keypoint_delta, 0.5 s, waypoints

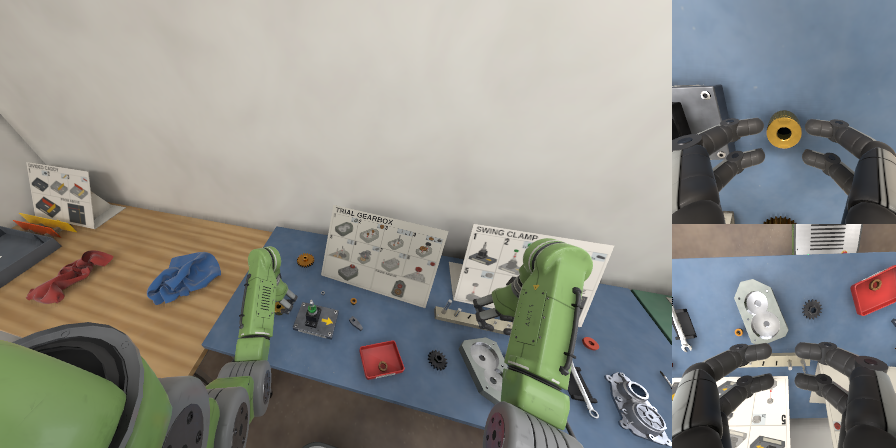R 407 604 280, 0 100 0, -97 0 24, 22, tips 18 -19 131, 18 19 130, -18 19 130, -18 -19 131. L -208 800 441, 0 100 0, -95 0 30, 40, tips 19 28 130, 18 -28 131, -18 -28 131, -18 28 131. Base. Camera 834, 0 67 74, 100 0 0

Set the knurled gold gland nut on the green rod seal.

R500500500t500500500i500500500m500500500r500500500 L499529500501501500501501500t500500500i500500500m500500500r500500500 B500500500
